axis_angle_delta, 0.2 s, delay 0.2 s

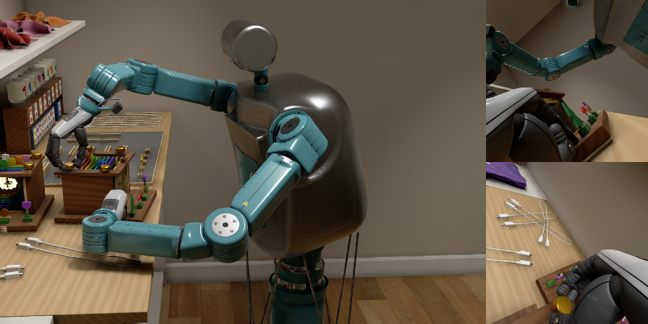R 626 5 154, 0 -1 -100, 98 18 0, 23, tips 14 28 124, 24 66 124, 6 66 124. L 511 66 28, -24 -73 -64, 20 60 -77, 0, tips 21 -44 81, 17 -50 125, 6 -44 75. Base. Camera 705 1598 638, -30 -91 -30, -95 31 1

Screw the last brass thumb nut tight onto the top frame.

right position: 0.2 -0.1 0.0; rotation: 0.01 0.01 1.00 49.1; gripper: 2.2; thumb: 0.1 0.2 0.1; index: 0.0 -0.2 0.1; middle: 0.0 0.2 0.1
left position: 0.0 0.0 -0.2; rotation: 0.97 -0.09 0.22 0.3; thumb: 0.0 0.0 0.0; index: 0.0 0.0 -0.1; middle: 0.0 0.0 0.0
base: 0.0 0.0 0.0
